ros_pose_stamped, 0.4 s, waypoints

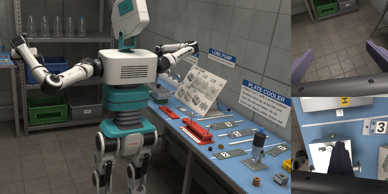R 420 -418 126, 1 1 -100, -26 -97 -1, 0. L 250 523 334, 70 -27 -66, -27 -96 10, 128. Base. Camera -1520 670 833, 83 -43 -36, -43 -90 9
right_pose: {position: {x: 0.4195, y: -0.4183, z: 0.1263}, orientation: {x: -0.991, y: 0.132, z: -0.003, w: 0.006}}
right_gripper: {position: 0.0000}
left_pose: {position: {x: 0.2500, y: 0.5229, z: 0.3339}, orientation: {x: 0.906, y: -0.104, z: 0.397, w: 0.103}}
left_gripper: {position: 0.1280}
base: {forward: 0.0000, left: 0.0000, turn_left: 0.000}

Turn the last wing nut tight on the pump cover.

right_pose: {position: {x: 0.3878, y: -0.3892, z: 0.1257}, orientation: {x: -0.999, y: 0.050, z: -0.001, w: 0.003}}
left_pose: {position: {x: 0.2499, y: 0.5235, z: 0.3335}, orientation: {x: 0.906, y: -0.104, z: 0.397, w: 0.103}}
base: {forward: 0.0003, left: 0.0000, turn_left: 0.000}
